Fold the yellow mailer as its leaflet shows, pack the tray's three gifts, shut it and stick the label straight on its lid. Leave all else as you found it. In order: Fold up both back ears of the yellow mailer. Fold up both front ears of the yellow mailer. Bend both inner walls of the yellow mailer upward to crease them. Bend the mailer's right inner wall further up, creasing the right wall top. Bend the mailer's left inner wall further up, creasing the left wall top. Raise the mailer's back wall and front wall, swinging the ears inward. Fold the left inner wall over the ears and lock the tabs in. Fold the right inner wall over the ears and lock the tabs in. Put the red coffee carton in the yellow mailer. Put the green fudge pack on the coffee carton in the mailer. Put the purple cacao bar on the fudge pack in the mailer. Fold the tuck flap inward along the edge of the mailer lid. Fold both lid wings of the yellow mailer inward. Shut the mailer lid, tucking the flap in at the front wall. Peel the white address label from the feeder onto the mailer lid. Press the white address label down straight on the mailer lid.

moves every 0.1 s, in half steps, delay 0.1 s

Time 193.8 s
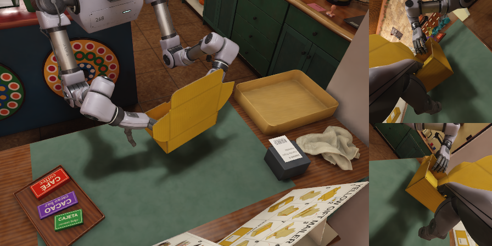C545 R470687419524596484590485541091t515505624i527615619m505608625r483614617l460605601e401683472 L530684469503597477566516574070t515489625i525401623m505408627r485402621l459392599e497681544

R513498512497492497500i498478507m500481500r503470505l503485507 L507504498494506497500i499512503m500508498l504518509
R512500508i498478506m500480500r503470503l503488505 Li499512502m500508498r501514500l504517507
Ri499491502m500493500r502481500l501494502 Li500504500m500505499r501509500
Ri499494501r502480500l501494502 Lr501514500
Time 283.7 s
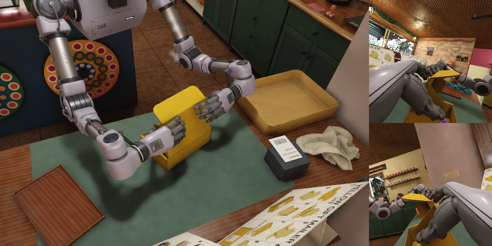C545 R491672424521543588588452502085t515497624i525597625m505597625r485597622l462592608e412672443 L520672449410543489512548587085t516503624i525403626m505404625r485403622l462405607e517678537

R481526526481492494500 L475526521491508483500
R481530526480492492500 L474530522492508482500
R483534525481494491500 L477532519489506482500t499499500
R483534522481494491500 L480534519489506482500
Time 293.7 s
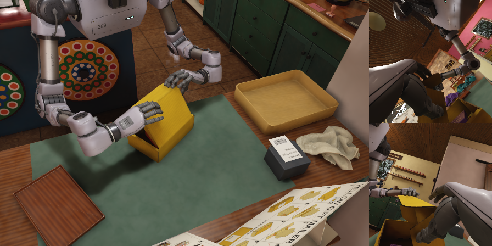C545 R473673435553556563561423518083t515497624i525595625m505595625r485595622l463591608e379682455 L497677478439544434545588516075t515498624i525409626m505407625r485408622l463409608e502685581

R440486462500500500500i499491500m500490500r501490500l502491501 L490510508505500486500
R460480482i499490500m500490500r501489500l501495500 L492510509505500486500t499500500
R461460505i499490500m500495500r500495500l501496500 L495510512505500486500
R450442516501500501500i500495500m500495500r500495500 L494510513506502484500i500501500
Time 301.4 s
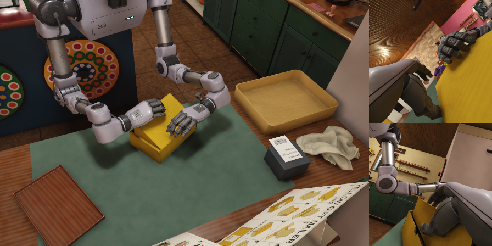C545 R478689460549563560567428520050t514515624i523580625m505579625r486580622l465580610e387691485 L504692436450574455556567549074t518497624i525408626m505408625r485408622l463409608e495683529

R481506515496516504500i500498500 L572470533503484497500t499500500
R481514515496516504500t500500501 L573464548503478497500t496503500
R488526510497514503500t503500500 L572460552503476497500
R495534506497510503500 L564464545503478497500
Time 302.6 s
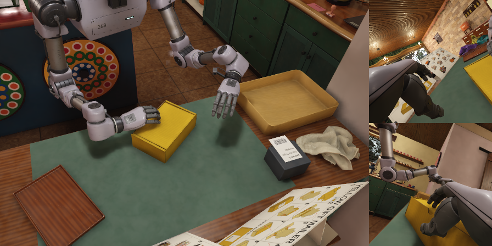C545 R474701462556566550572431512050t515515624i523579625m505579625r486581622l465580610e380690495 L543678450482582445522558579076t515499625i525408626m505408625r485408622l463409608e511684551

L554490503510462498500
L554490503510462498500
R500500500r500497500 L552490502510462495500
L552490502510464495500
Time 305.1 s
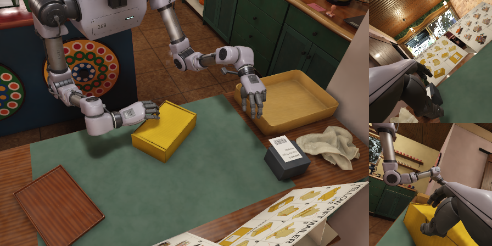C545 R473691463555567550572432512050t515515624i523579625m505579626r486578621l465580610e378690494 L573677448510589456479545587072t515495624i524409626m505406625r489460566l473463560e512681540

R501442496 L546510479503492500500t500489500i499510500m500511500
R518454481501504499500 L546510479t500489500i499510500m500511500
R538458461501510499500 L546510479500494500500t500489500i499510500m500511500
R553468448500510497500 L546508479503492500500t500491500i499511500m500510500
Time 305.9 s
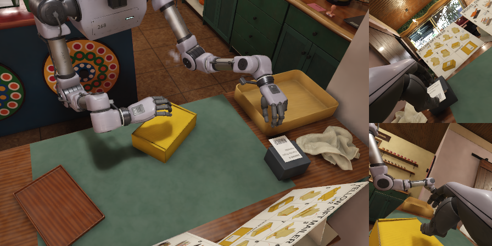C545 R491678445562563547567426511050t515515624i523579625m505579626r486579621l465580610e396690479 L593682439514591460471542586032t515477624i523430626m505429625r489460566l473463560e522672530

R561500436494496486500 L532530491500496500500t500501500i500501500m500500501r500501500
R558500439494496486500 L521532495t500499500i500501500m500501500r500500501
R560500441495496487500 L514530499t500501500i500499500
R560500441495496487500 L508518500
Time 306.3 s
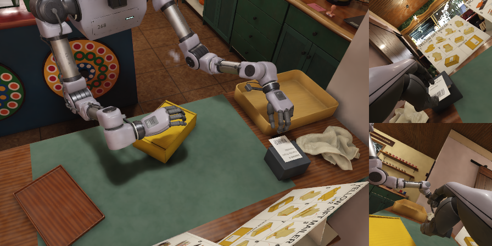C545 R504677432566558547559420516050t515515624i523579625m505579626r486579621l465580610e408685466 L598688438514591461469542586029t515476624i522431625m505431625r489460567l473463560e524670528

R560500441494496489500 Li500499500
R541500458495498490500 Lr500500499
R518498481
hold
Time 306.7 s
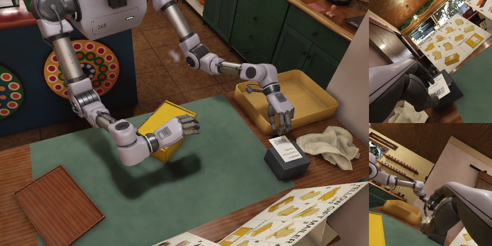C545 R511677425569555547554418519050t515515624i523579625m505579626r486579621l465580610e415679457 L598688438514591460469542585030t515476624i522431625m505431625r489460566l473463560e524670528

R497502503499500501500
hold
hold
hold
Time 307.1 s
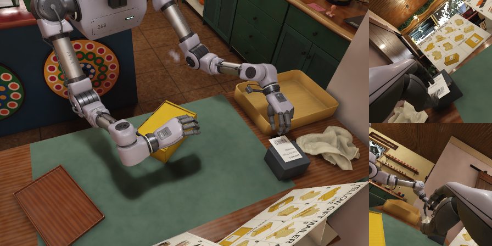C545 R511677425568556547554418519050t515515624i523579625m505579626r486579621l465580610e415679457 L598688438514591460469542585030t515476624i522431625m505431625r489460566l473463560e524670528

R500500500 L502530491500502500500
L508556483500504500500
L509554478
L509528478499502499500
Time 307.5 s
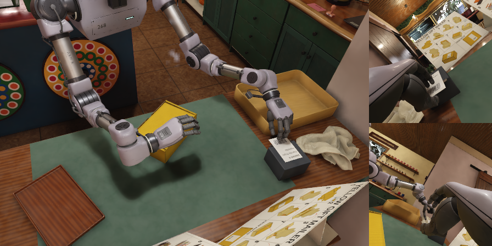C545 R511677425568556547554418519050t515515624i523579625m505579626r486579621l465580610e415679457 L599696435513591460471542586030t515476624i522431625m505431625r489460566l473463560e525668526

L507512474
L507504471
L505502480
Lm500499501
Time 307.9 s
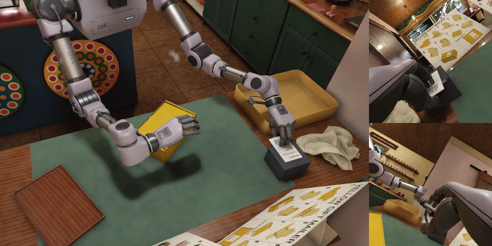C545 R511677425568556547554418519050t515515624i523579625m505579626r486579621l465580610e415679457 L600698430513590460472543586030t515476624i522431625m505431625r489460566l473463560e526664521

hold
hold
L500498500i500502500m500501500
L501492501t500496500i500505500m500505500
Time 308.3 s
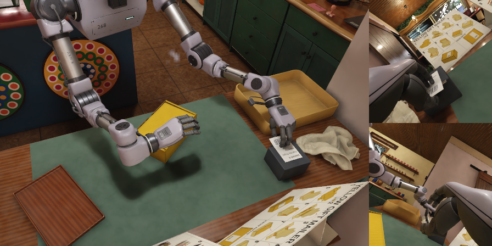C545 R511677425568556547554418519050t515515624i523579625m505579626r486579621l465580610e415679457 L600698430514590460472543586030t515476624i522431625m505431625r489460566l473463560e526664521

L501488501
L501484501i500505500m500505500
L500486500t500497500i500505500m500505500
L500488500i500505500m500505500
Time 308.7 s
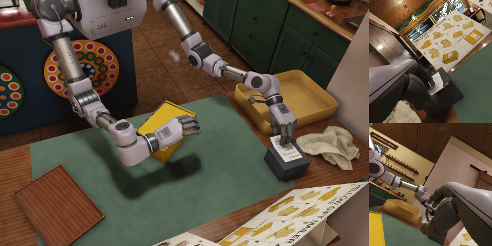C545 R511677425568556547554418519050t515515624i523579625m505579626r486579621l465580610e415679457 L601695430514591460471542586019t515472624i522438625m505438625r489460566l473463560e526664522

L500490500t500497500i500505500m500505500
L500492500t500497500i500505500m500505500
L499494501t500497500i499505500m500505500
Lt500497501i499506500m500505500
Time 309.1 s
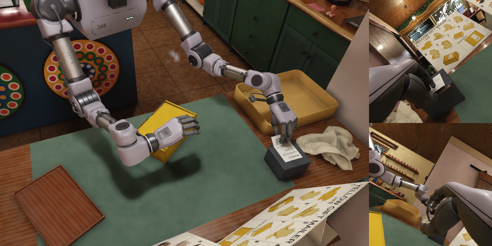C545 R511677425568556547554418519050t515515624i523579625m505579626r486579621l465580610e415679457 L600693430514591460472543586009t515468624i521444626m505444625r489460566l473463560e526664522

L499500504t500496501i499506500m500505500
Lt500495500m500504500
Lt500493500
L500496500t500495500
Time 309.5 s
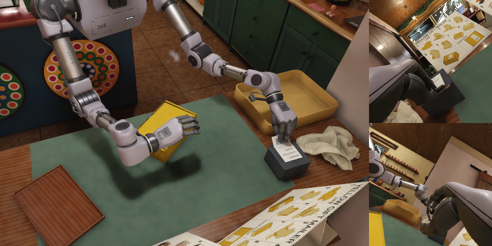C545 R511677425568556547554418519050t515515624i523579625m505579626r486579621l465580610e415679457 L600693431514591460472543586000t515464625i521448626m505449626r489460566l473463560e526664522

L500480497t501486495i499510496m500507496r500500499l500500499
L501458496t503474488i499517493m500514492r500500497l500500497
L503440494t505465480i498522489m500518488
L499428499t505467481r500500497l500500497
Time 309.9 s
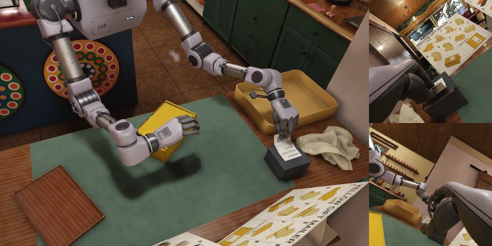C545 R511677425568556547554418519050t515515624i523579625m505579626r486579621l465580610e415679457 L600686430514590460472543586000t515460624i521450625m505451624r489460563l473463557e527663521

L489418515496500499500t505466482i498522489m500517490r500500497
L480418531491500498500t505466482l500500498
L479444529491500498500r500500497l500500498
L477472514496502499500
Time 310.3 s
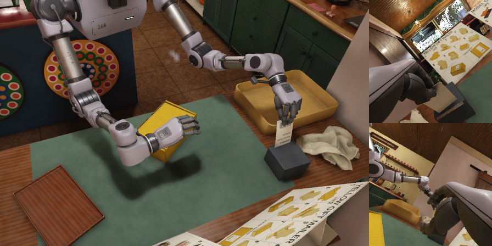C545 R511677425568556547554418519050t515515624i523579625m505579626r486579621l465580610e415679457 L597670435515588456472547584000t515460624i521451625m505452625r489460560l473463554e526666525

L449494497497508497500r500499497l500499498
L416500491494514495500
L395504496493516493500
L393502502493514493500r500499499l500499499
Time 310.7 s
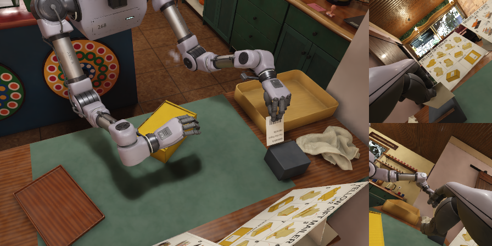C545 R510677425568556547554418519050t515515624i523579625m505579626r486579621l465580610e415679457 L583670434515586452480550584000t515460624i521451625m505452625r488459557l473462553e518673527

L394502509491512495500
L397502515490512496500
L396502525488510495500r500499499l500499499
L400502533487508496500
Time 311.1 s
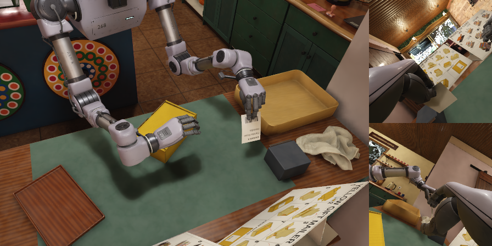C545 R511677425568556547554418519050t515515624i523579625m505579626r486579621l465580610e415679457 L561669437515582445489557581000t515460624i521451625m505452625r488458556l472461552e501682531

L404504543487506496500
L416502545487504496500
L449500529
L482500511
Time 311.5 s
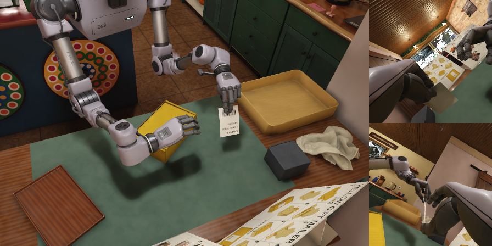C545 R510677425568556547554418519050t515515624i523579625m505579626r486579621l465580610e415679457 L544670445515577438492564577000t515460624i521451625m505452625r488457556l472460551e483687537

hold
hold
hold
B499496503
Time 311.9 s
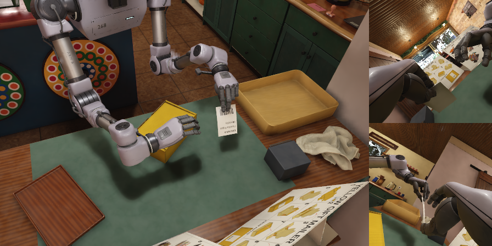C545 R510677425568556547554418519050t515515624i523579625m505579626r486579621l465580610e415679457 L544670445515577438493564577000t515460624i521451625m505452625r488457556l472460551e483687537

B498489509
B496480516
B495472523
B494464529
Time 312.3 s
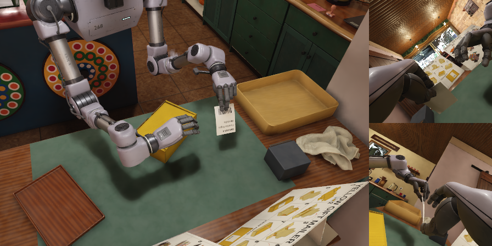C545 R509677425566556549553418521050t515515624i523579625m505579626r486579621l465580610e412679453 L542670446517577439490564577000t515460624i521451625m505452625r488457556l472460551e476687536

B493457535
B492450541
B491444545
B491438550
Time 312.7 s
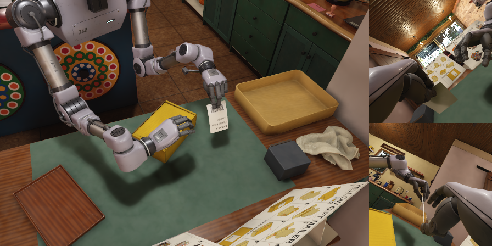C545 R503677425559556558550418528050t515515624i523579625m505579626r486579621l465580610e404679442 L532669450525577441480564574000t515460624i521451625m505452625r488457556l472460551e459687532

B491433554
B491431556
B490428559
B490428559
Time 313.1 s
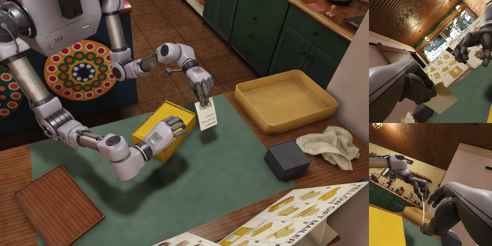C545 R496677423550556566545418535050t515515624i523579625m505579626r486579621l465580610e395679424 L522670452533577445469564571000t515460624i521451625m505452625r488457556l472460551e434687521

B490427559
B490428559
L501500499 B490428558
B490430557
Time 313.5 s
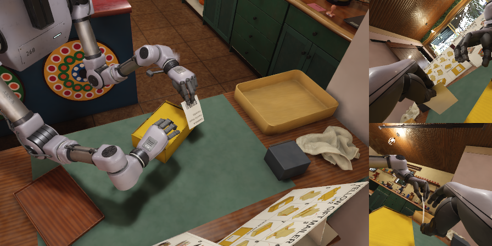C545 R488677420538556573539418542050t515515624i523579625m505579626r486579621l465580610e389679403 L509670453542577452457564564000t515460624i521451625m505452625r488457556l472460551e411687506

B490435553
B491439550
B492443546
B492448542
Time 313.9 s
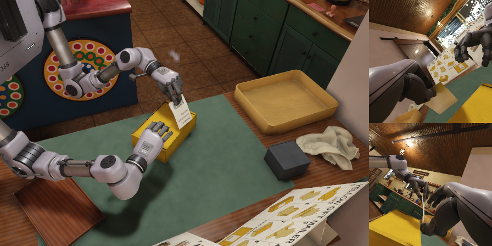C545 R482677416527556578532418547050t515515624i523579625m505579626r486579621l465580610e386679385 L497670452549577459448564557000t515460624i521451625m505452625r488457556l472460551e393687490

B493456536
B494464530
B495471524
B496479517
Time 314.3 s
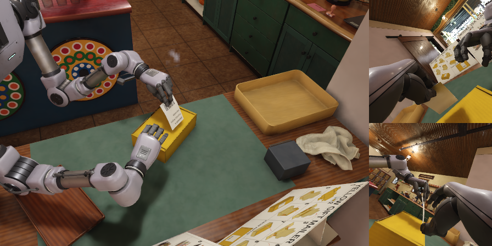C545 R478677413520556580528418550050t515515624i523579625m505579626r486579621l465580610e386679374 L491670450553577463443564552000t515460624i521451625m505452625r488457556l472460551e383687479

B497486511
hold
Lt506466482i498522489
hold
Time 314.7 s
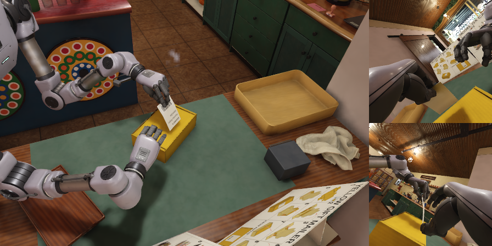C545 R478677412518556581527418551050t515515624i523579625m505579626r486579621l465580610e386679371 L489670449553577465442564551000t515460624i521451625m505452625r488457556l472460551e381687476

hold
hold
L506518497497498500500
L510534498493494499500
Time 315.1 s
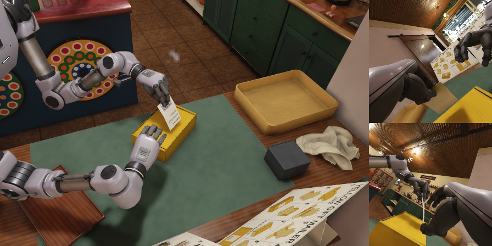C545 R478677412518556581527418551050t515515624i523579625m505579626r486579621l465580610e386679371 L490671449553577464442564551000t515460624i521451625m505452625r488457556l472460551e380687476

L497540503
R500500503 L482536511
R509504514 L478534515
R517508526 L478536515500500503500
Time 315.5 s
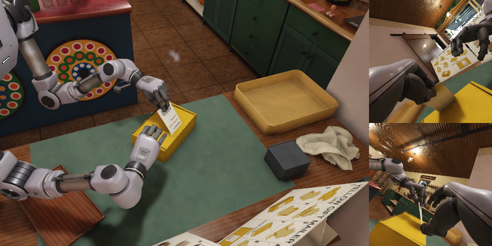C545 R478678413518556581527418551050t515515624i523579625m505579626r486579621l465580610e387679372 L487679451554576464441565548000t515460624i521451625m505452625r488457556l472460551e374689479

R521510533 L478538515499500499500
R521510533 L479540514497500494500
R521510533 L482542511499500499500
R521510533 L488540508
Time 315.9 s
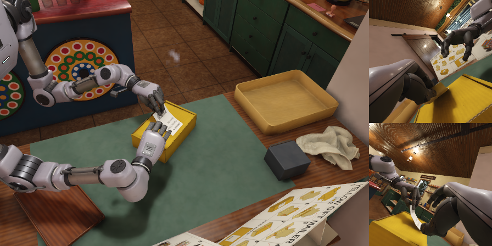C545 R483680420518556581527418551050t515515624i523579625m505579626r486579621l465580610e391677377 L483687453555575463442567547000t515460624i521451625m505452625r488457556l472460551e367691484

R523510532 L494524503501500501500
R523508532 L499510501501500501500
R523510532499500499500
R520508532
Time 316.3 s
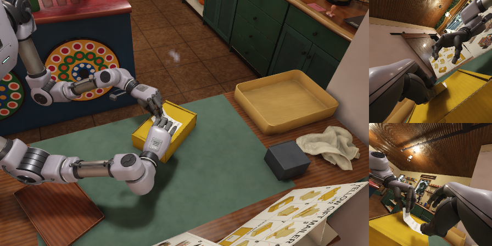C545 R487682427518556581526418551050t515515624i523579625m505579626r486579621l465580610e395674382 L482690454555575463441566547000t515460624i521451625m505452625r488457556l472460551e365691485

R512506519
hold
hold
hold
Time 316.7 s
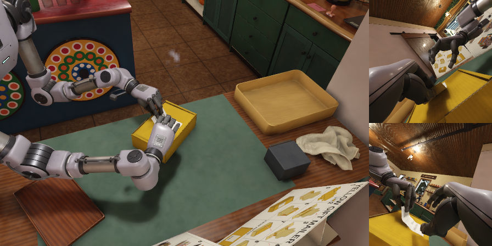C545 R489682429518556581526418551050t515515624i523579625m505579626r486579621l465580610e397673384 L483690454554575463441566547000t515460624i521451625m505452625r488457556l472460551e365691485

R517506526
R536514552
R547516567
R543516563
